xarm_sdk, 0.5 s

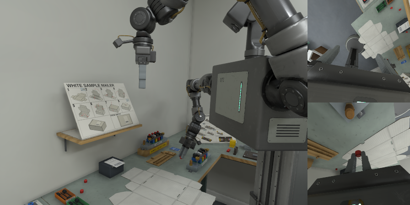R 176 -489 110, 44 20 -88, -42 91 0, 17. L 457 9 591, 0 0 -100, 0 -100 0, 110. Camera 467 640 605, -8 -99 -12, -100 8 3
right.set_servo_cartesian([175.6, -488.7, 110.1, -179.9, 28.8, -155.0])
right.set_gripper_position(128)
left.set_servo_cartesian([456.9, 9.3, 590.7, -180.0, 0.1, 0.1])
left.set_gripper_position(850)

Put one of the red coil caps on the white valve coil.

right.set_servo_cartesian([67.6, -572.0, 127.9, -179.9, 29.7, -147.8])
right.set_gripper_position(63)
left.set_servo_cartesian([456.9, 9.1, 590.7, -180.0, 0.0, 0.1])
